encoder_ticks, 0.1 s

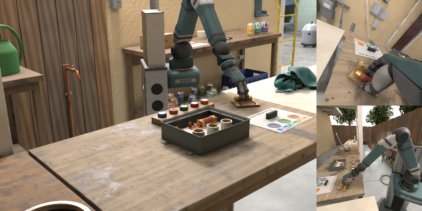R joints 75 20 120 -4 18, 226 -529 27, 22 -10 -97, 1 -99 10, 31, tips 15 24 124, 21 70 125, 4 70 125. Torso joints 491. Base. Camera -332 -2075 511, 11 95 -30, 99 -13 -3
2903,2278,3408,2001,2256,31,15,24,124,21,70,125,4,70,125,491,0,0,2048

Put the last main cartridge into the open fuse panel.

2903,2278,3408,2001,2256,23,15,29,124,21,66,125,4,65,125,491,0,0,2048
